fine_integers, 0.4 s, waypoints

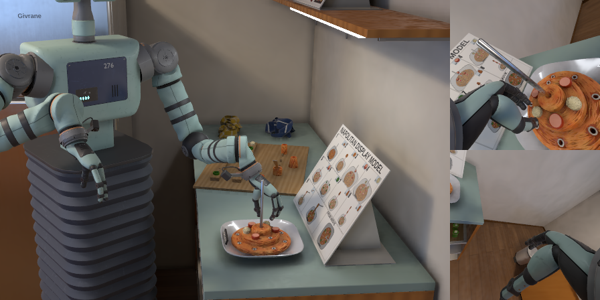R 420 -204 250, 0 0 -100, 100 0 0, 81, tips 13 -10 103, 18 89 104, 3 90 105. L 504 275 77, 0 0 -100, -91 -42 0, 26, tips 12 -20 105, 18 -59 106, 4 -58 105. Base. Camera 1537 -735 752, -73 61 -32, 64 77 0
42027,-20415,24958,-22196,-22199,18,8060,1269,-1035,10331,1779,8898,10428,341,8964,10528,50388,27509,7675,26426,-16942,26,2611,1245,-1981,10458,1798,-5877,10554,392,-5828,10539,0,0,0

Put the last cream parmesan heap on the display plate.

41974,-20430,24975,-22204,-22205,23,8060,1258,-1031,10331,1785,8896,10429,337,8960,10529,43121,31181,11062,26700,-16433,-33,2606,1285,-1950,10458,1795,-5837,10549,395,-5789,10532,-9,0,-5
